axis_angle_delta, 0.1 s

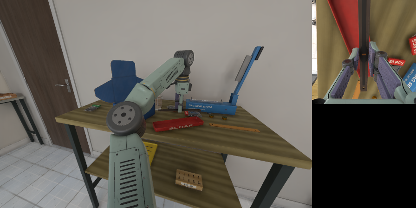R 784 -28 1171, 8 -1 -100, 99 14 8, 18. Base. Camera 248 15 1386, 93 15 -35, 16 -99 0

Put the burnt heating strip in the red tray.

position: -0.7 0.2 -1.5; rotation: -0.05 0.29 0.95 8.4; gripper: 1.2
base: 0.0 0.0 0.0
